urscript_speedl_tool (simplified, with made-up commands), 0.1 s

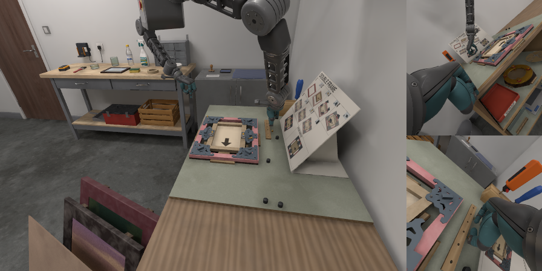R 307 506 918, 7 100 -1, 21 0 98, 5, tips 18 32 106, 18 62 108, 6 43 74, -10 40 65. L -96 464 1241, 27 95 -17, -79 32 53, 0, tips 21 -44 80, 17 -48 125, 6 -44 75, -10 -40 66. Base. Camera 1392, -2 52 86, 100 5 0

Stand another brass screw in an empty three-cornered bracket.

right: speedl(in_tool([-0.053, -0.005, 0.040, -0.04, 0.17, -0.12]), a=5)
right: rq_move(240)
right: set_thumb([0.000, 0.000, 0.000])
right: set_index([0.000, 0.000, 0.000])
right: set_middle([0.000, 0.000, 0.000])
right: set_ring([0.000, 0.000, 0.000])
left: speedl(in_tool([0.000, 0.000, 0.000, 0.00, 0.00, 0.00]), a=5)
left: rq_move(255)
left: set_thumb([0.000, 0.000, 0.000])
left: set_index([0.000, 0.000, 0.000])
left: set_middle([0.000, 0.000, 0.000])
left: set_ring([0.000, 0.000, 0.000])
set_base([0.000, 0.000, 0.00])
